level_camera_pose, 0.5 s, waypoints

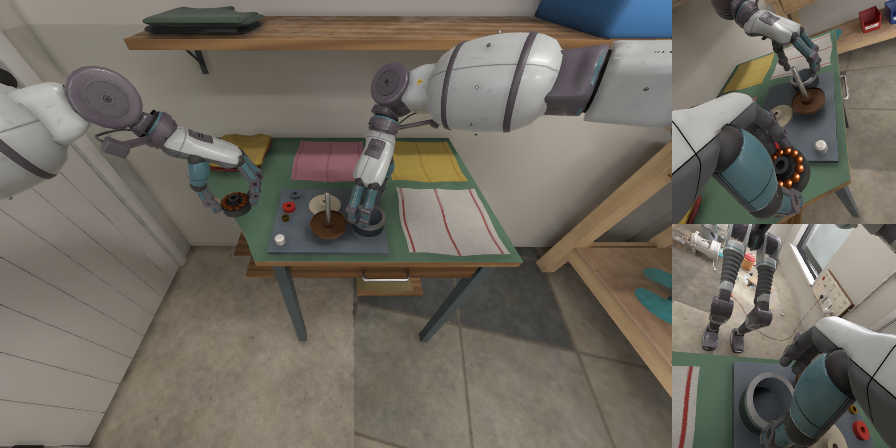R 83 411 429, 0 100 -1, -51 -1 -86, 85, tips 22 5 154, 34 111 155, 9 111 155. L -227 366 402, 3 100 -8, -89 -1 -46, 56, tips 21 -18 153, 34 -95 155, 9 -95 155. Base. Head 0 48. Camera 1240, 0 74 67, 100 0 0
R521603357500600499449499414085t500500500i500500500m500500500 L443591350503600492411499454056t500500500i500500500m500500500 B500500500 E500500

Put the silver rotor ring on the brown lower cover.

R521603357500600499449499414097t500493500i500506500m500506500 L443591350503600492411499454041t501489499i500505500m500505499 E499500
